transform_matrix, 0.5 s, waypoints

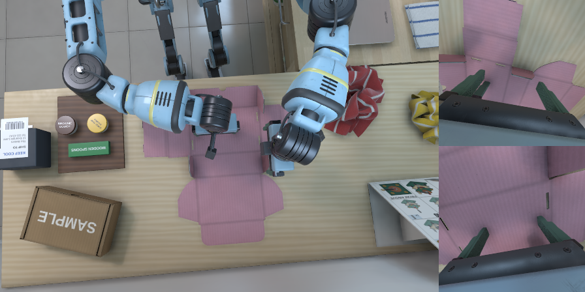R 549 1 15, 2 0 -100, -13 -99 0, 104. L 644 132 95, -7 -7 -100, 99 -14 -6, 110. Base. Camera 695 -34 860, -12 4 -99, 21 98 2
right matrix: 0.991 -0.134 0.015 0.549 -0.134 -0.991 -0.002 0.001 0.015 0.000 -1.000 0.015; gripper: 0.104
left matrix: 0.135 0.989 -0.066 0.644 0.988 -0.139 -0.065 0.132 -0.074 -0.056 -0.996 0.095; gripper: 0.110
base: 0.000 0.000 0.000

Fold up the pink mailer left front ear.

right matrix: 0.991 -0.133 0.008 0.549 -0.133 -0.991 -0.005 0.001 0.008 0.004 -1.000 -0.006
left matrix: 0.133 0.988 -0.083 0.656 0.988 -0.139 -0.062 0.130 -0.072 -0.074 -0.995 0.044
